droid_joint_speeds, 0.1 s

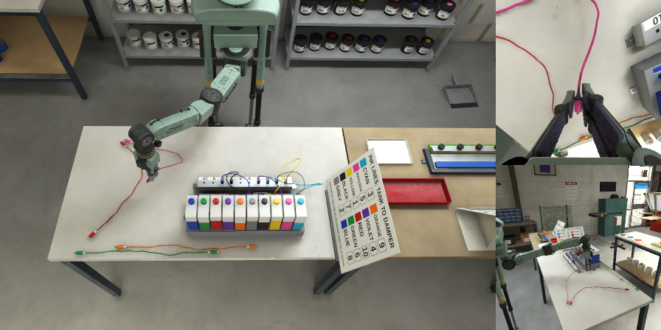R joints 13 105 78 34 -87 -104 -18, 826 -356 141, 8 -5 -100, 50 87 0, 12. Torso joints 611. Base. Camera 1550 -21 1434, -51 4 -86, 3 100 3

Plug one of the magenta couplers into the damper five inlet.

[-0.02, 0.00, -0.01, 0.04, 0.00, 0.00, -0.02, 1.00, 0.000, 0.003, -0.004, 0.00]
